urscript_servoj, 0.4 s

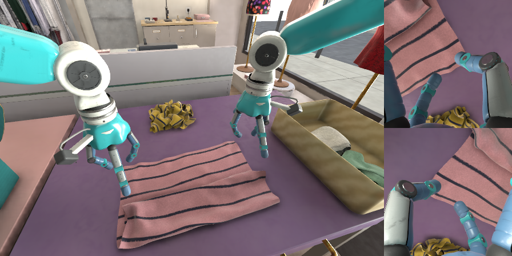R joints 69 49 -94 86 84 -60 -31, 468 -265 898, -2 0 -100, 12 99 0, 28, tips 0 -21 123, 96 0 108, 0 20 123, -96 0 108. L joints 73 24 -92 78 78 -67 -5, 452 75 899, 1 1 -100, -23 97 0, 28, tips 0 20 123, 94 0 111, 0 -21 123, -96 0 109. Torso joints 590. Base. Head -15 38. Camera 160 -22 1197, 76 -20 -62, -26 -97 0
servoj([1.1961, 0.8606, -1.6435, 1.4998, 1.4670, -1.0428, -0.5379]) # right
rq_move(199) # right
set_thumb([0.000, -0.021, 0.123]) # right
set_index([0.096, 0.000, 0.108]) # right
set_middle([0.000, 0.020, 0.123]) # right
set_ring([-0.096, 0.000, 0.108]) # right
servoj([1.2677, 0.4133, -1.6018, 1.3623, 1.3682, -1.1641, -0.0822]) # left
rq_move(199) # left
set_thumb([0.000, 0.020, 0.123]) # left
set_index([0.094, 0.000, 0.111]) # left
set_middle([0.000, -0.021, 0.123]) # left
set_ring([-0.096, 0.000, 0.109]) # left
set_torso([0.590])
set_base([0.000, 0.000, 0.0000])
set_head([-0.2624, 0.6619])

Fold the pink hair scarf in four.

servoj([1.1941, 0.8105, -1.6293, 1.3937, 1.4971, -1.0465, -0.8701]) # right
set_index([0.097, 0.000, 0.109]) # right
set_ring([-0.097, 0.000, 0.108]) # right
servoj([1.2686, 0.3842, -1.5986, 1.2600, 1.4027, -1.1522, -0.4561]) # left
set_thumb([0.000, 0.021, 0.123]) # left
set_index([0.098, 0.000, 0.107]) # left
set_ring([-0.097, 0.000, 0.109]) # left
set_base([0.000, 0.000, -0.0001])
